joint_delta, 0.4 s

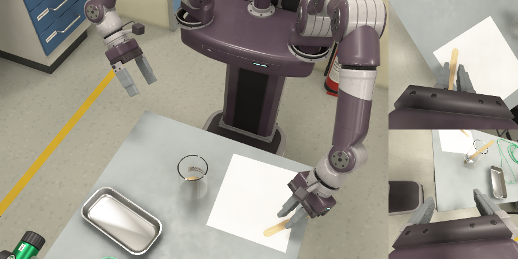R joints 30 9 26 116 61 53 2, 392 -197 143, 30 64 -71, 92 2 40, 94. L joints 21 37 25 79 48 34 80, 562 280 39, 36 -30 -88, -65 -76 0, 21. Torso joints 635. Camera 1015 242 893, -56 -26 -79, -40 91 -1

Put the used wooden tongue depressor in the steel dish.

R500501500500501500499500 L500509503494506497493500
